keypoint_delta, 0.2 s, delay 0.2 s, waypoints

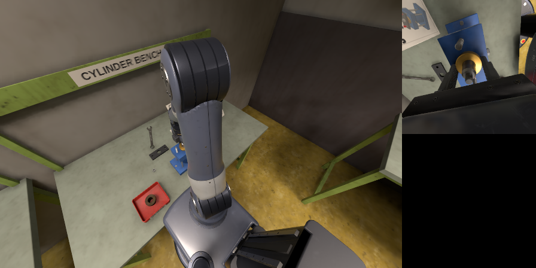R -92 603 399, 0 100 0, 67 0 -75, 52. Base. Camera 780, 0 78 62, 100 0 0

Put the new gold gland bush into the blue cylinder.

R500500500489501512510500488 B501500500
